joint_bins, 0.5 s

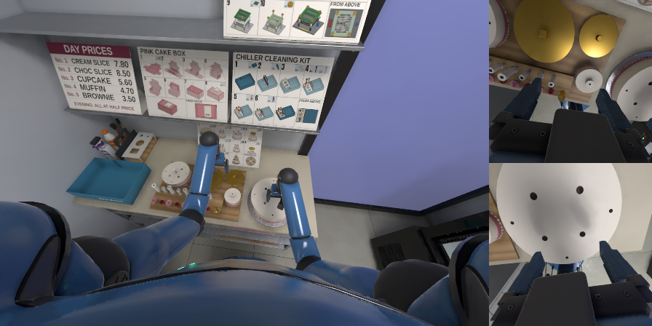R joints -11 2 105 0 -107 11, 437 -145 162, 0 0 -100, 0 -100 0, 94. L joints -5 21 93 0 -113 5, 547 175 233, 0 0 -100, 0 -100 0, 94. Torso joints 845. Base. Camera 101 2 941, 58 4 -82, 7 -100 0

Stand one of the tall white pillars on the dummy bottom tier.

153 125 132 148 127 102 255 134 109 150 126 139 121 146 128 128 128 128
